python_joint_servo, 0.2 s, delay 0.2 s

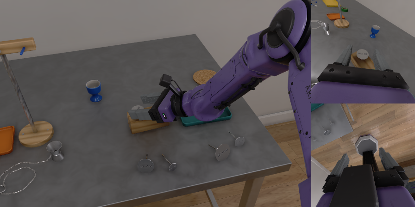R joints 142 11 61 95 114 91 -143, 424 12 312, 0 0 -100, 0 -100 0, 94. L joints 111 -7 -18 85 -85 -48 -11, 614 486 86, 42 83 -37, 89 -45 0, 64. Torso joints 742. Camera -28 441 639, 76 0 -65, -3 -100 -3
right.servo_j([2.472, 0.193, 1.066, 1.655, 1.983, 1.595, -2.502])
right.gripper.move(0.094)
left.servo_j([1.934, -0.129, -0.316, 1.487, -1.480, -0.844, -0.192])
left.gripper.move(0.064)
torso.move(0.742)

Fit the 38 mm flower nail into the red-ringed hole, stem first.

right.servo_j([2.473, 0.191, 1.067, 1.652, 1.983, 1.597, -2.503])
left.servo_j([2.171, -0.181, -0.226, 1.695, -1.431, -0.903, -0.233])
